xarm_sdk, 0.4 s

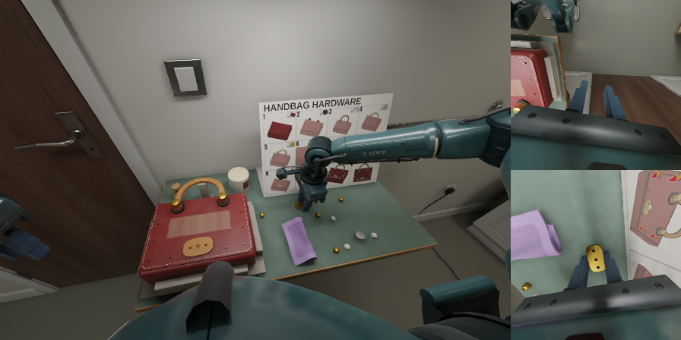R 424 -228 12, 0 0 -100, 100 1 0, 27. L 306 350 172, 0 1 -100, 16 99 1, 30. Base. Head -10 43. Camera 111 -14 483, 72 -13 -68, -18 -98 0
right.set_servo_cartesian([423.9, -227.8, 12.0, -180.0, 0.2, 90.4])
right.set_gripper_position(207)
left.set_servo_cartesian([306.3, 349.8, 172.5, 179.5, 0.1, 170.7])
left.set_gripper_position(232)
base.move(0.0, 0.0, 0.0)
head.move(-10.1, 43.0)

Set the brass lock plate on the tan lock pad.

right.set_servo_cartesian([421.3, -220.6, 53.9, -179.8, 0.2, 90.4])
right.set_gripper_position(12)
left.set_servo_cartesian([306.3, 349.5, 172.3, 179.5, 0.1, 170.7])
base.move(-0.1, -0.1, 0.0)
